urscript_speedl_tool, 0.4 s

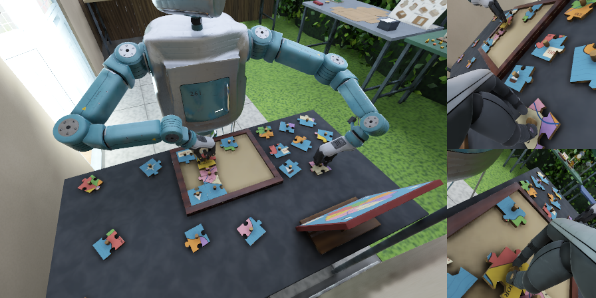R -78 626 510, -2 100 -3, 92 3 39, 2, tips 15 33 125, 16 56 126, 6 43 69. L 385 644 497, 0 100 0, 98 0 19, 8, tips 15 -31 124, 16 -65 125, 6 -43 74. Base. Camera 677, -1 75 66, 100 1 0

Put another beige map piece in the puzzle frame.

speedl(in_tool([-0.001, 0.000, 0.026, 0.00, 0.00, -0.02]), a=5) # right
rq_move(255) # right
set_thumb([0.000, 0.000, 0.000]) # right
set_index([0.000, 0.000, 0.000]) # right
set_middle([0.000, 0.000, 0.000]) # right
speedl(in_tool([0.001, 0.000, 0.015, 0.00, 0.00, 0.00]), a=5) # left
rq_move(254) # left
set_thumb([0.000, -0.010, 0.000]) # left
set_index([0.000, 0.011, 0.000]) # left
set_middle([0.000, 0.000, 0.000]) # left
set_base([0.000, 0.000, 0.000])
